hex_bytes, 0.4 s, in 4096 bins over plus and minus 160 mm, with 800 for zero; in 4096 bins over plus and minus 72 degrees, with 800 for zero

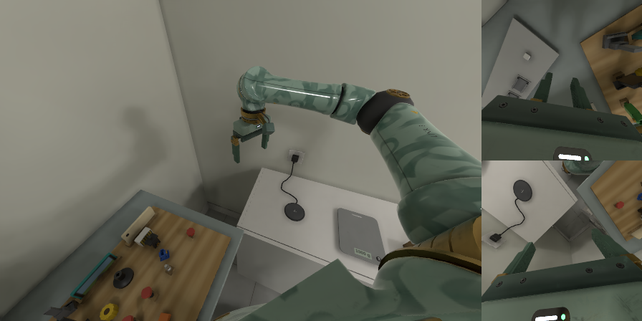R 35 339 424, 1 100 0, -79 1 -61, 110. L -571 572 -62, 0 100 0, 91 0 41, 36. Base. Camera 1528, 0 67 74, 100 0 0

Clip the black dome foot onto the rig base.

800800800800800800000A58C947427FF7F9646AB3800800800
